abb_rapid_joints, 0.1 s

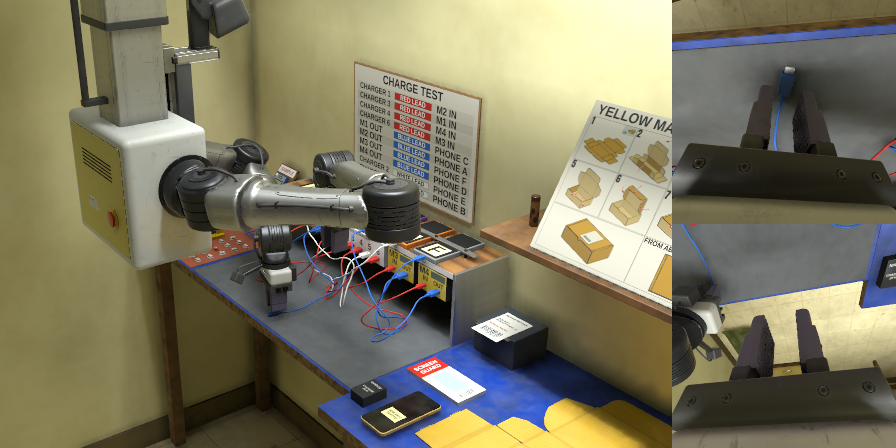R joints 102 63 -102 141 -88 85 78, 334 -242 1067, 0 0 -100, 0 -100 0, 25. L joints 71 6 -110 113 -116 78 -81, 291 -60 855, 0 0 -100, 25 97 -1, 23. Torso joints 378. Camera -680 -1661 1854, 54 75 -39, 81 -58 0
T_ROB_R: MoveAbsJ [101.7,62.6,-102.5,141.2,-88.0,84.5,77.8], vmax, fine, tool0;
T_ROB_R: g_MoveTo 24.7;
T_ROB_L: MoveAbsJ [71.4,5.6,-110.0,113.3,-116.0,78.2,-81.0], vmax, fine, tool0;
T_ROB_L: g_MoveTo 22.8;
Set_torso [378.2];

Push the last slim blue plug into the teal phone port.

T_ROB_L: MoveAbsJ [70.1,5.4,-111.3,111.6,-117.6,77.0,-81.8], vmax, fine, tool0;
